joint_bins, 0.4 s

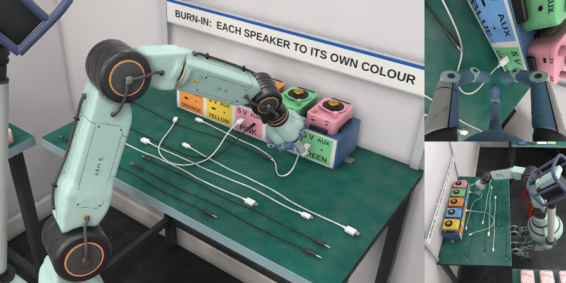R joints 24 3 102 25 29 19, 565 -195 74, 57 -12 -81, 39 -83 39, 16, tips 0 -17 132, 14 8 132, -14 8 133. Torso joints 11. Base. Camera -481 -704 828, 67 50 -54, 60 -80 1

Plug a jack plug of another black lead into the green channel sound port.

127 112 142 151 160 69 33 128 128 128 128 128 128 128 128 128 128 128 128 128
